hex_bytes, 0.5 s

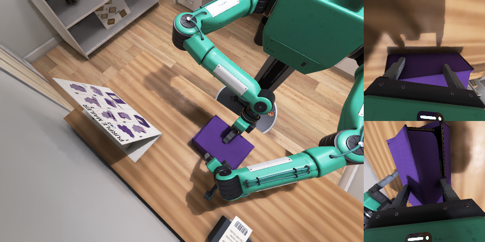R 206 690 192, -33 89 -33, 62 46 63, 71. L 138 743 76, -2 91 41, -68 -31 66, 90. Base. Camera 1628, -1 94 35, 100 1 0

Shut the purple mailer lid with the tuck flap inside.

80282D8744577EE7FC4708625825428AD83B88C2E2800800800
